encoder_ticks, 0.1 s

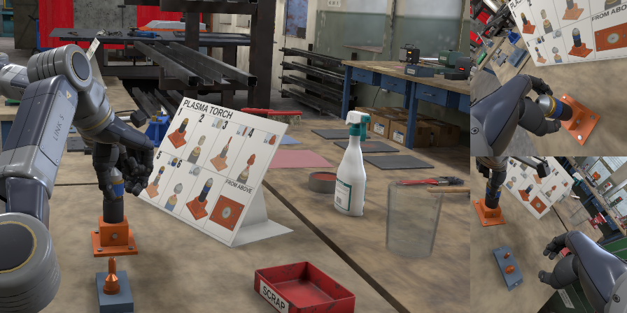R joints 60 69 -58 119 62 -94 29, 453 -219 219, 4 1 -100, 97 24 4, 31, tips 15 24 124, 24 70 125, 6 70 125, -10 40 66, -21 39 60. L joints 9 90 -93 76 55 -100 108, 568 57 134, 0 1 -100, -73 -68 0, 51, tips 15 -13 124, 24 -80 126, 6 -80 126, -10 -41 61, -22 -40 56. Torso joints 615. Base. Camera 26 -1096 527, 58 78 -25, 81 -59 4
2732,2834,1393,3407,2756,977,2377,31,15,24,124,24,70,125,6,70,125,-10,40,66,-21,39,60,2148,3071,995,2914,2676,910,3273,51,15,-13,124,24,-80,126,6,-80,126,-10,-41,61,-22,-40,56,615,0,0,2048

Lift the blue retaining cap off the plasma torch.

2732,2833,1392,3408,2756,977,2377,31,15,24,125,24,70,125,6,70,126,-10,41,66,-21,39,60,2264,3082,984,3037,2657,1097,3038,50,15,-14,124,24,-79,126,6,-80,126,-10,-41,63,-21,-38,58,615,0,0,2048
